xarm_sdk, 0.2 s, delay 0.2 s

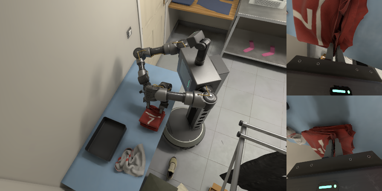R 434 -6 97, 9 49 -87, -57 -69 -45, 7. L 335 72 98, 25 22 -94, -55 -77 -33, 8. Base. Camera 551 758 1573, -5 -52 -85, -98 20 -6
right.set_servo_cartesian([434.2, -5.8, 96.9, -152.9, 12.7, -33.2])
right.set_gripper_position(55)
left.set_servo_cartesian([334.6, 71.7, 97.5, -160.8, -4.0, -36.7])
left.set_gripper_position(64)
base.move(0.0, 0.0, 0.0)

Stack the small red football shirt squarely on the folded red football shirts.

right.set_servo_cartesian([434.9, -5.2, 97.1, -157.9, 12.7, -34.0])
right.set_gripper_position(102)
left.set_servo_cartesian([333.7, 71.7, 96.5, -163.6, -3.9, -36.6])
left.set_gripper_position(204)
base.move(0.1, 0.0, 0.0)
